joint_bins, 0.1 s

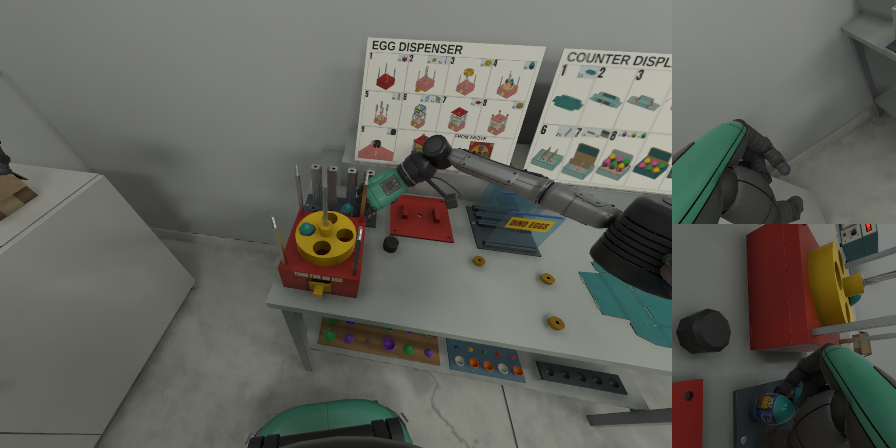R joints 74 44 -78 73 119 -62 -117, 575 -144 842, 42 24 -87, -51 86 -1, 23, tips 15 20 125, 15 73 126, 6 43 74, -10 40 66, -21 39 60. L joints 52 100 -30 105 104 -66 -5, 455 441 1088, 0 0 -100, -97 25 0, 13, tips 15 -27 124, 15 -67 126, 6 -43 74, -10 -40 66, -21 -39 60. Torso joints 246. Base. Head -6 41. Camera 136 -9 1296, 66 -8 -75, -11 -99 1

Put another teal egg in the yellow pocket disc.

128 128 128 128 128 128 128 41 128 130 128 128 126 128 128 128 128 128 128 128 128 128 128 128 128 128 128 128 128 128 36 128 128 128 128 128 128 128 128 128 128 128 128 128 128 128 128 128 128 128 128 128
